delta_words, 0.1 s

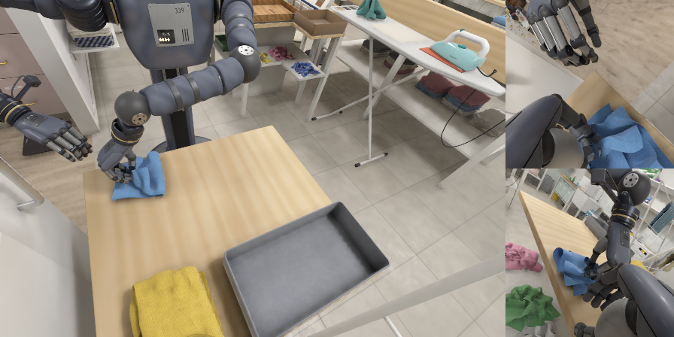R -425 528 447, 35 94 -5, 90 -35 -27, 28, tips 15 25 124, 21 69 125, 4 68 125, -12 69 121, -28 71 109. L -287 553 403, 19 98 0, 93 -19 30, 0, tips 15 -38 124, 21 -51 126, 5 -50 126, -12 -47 122, -28 -49 109. Base. Camera 1389, 9 77 63, 99 -12 0

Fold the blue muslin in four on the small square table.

R right 0 open 1t500500500i500500500m500500500r500500500l500500500 L left 6 down 5 near 1 tipleft 2t505460477i498523488m500513493r500500500l500499500 B500500500
